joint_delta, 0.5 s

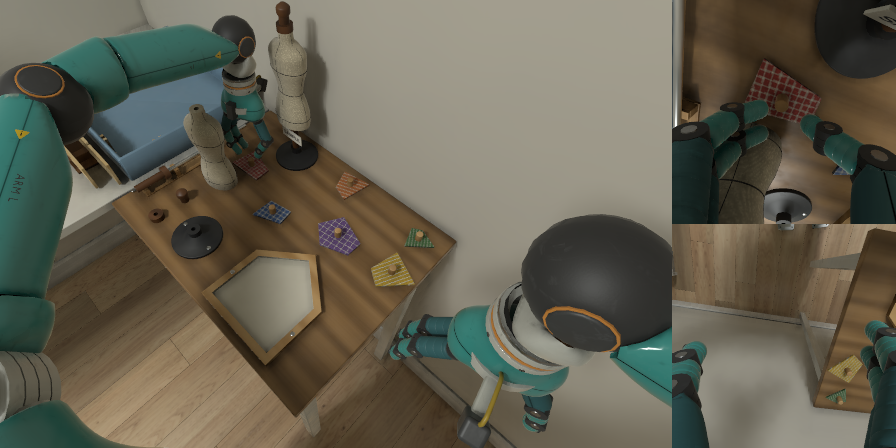R joints 134 72 -69 125 121 -96 -3, 365 -130 1006, 0 0 -100, 0 100 0, 126, tips 0 -75 146, 12 74 147, -12 74 147. L joints 125 69 -109 57 -64 83 -75, 619 410 857, -8 2 -100, 10 -99 -3, 26, tips 0 22 146, 12 -21 147, -12 -21 147. Torso joints 362. Base. Camera 213 -56 1418, 49 29 -82, 53 -85 2

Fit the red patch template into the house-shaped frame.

L487498502501499487501491t500494500i500505500m500505500 B500500500
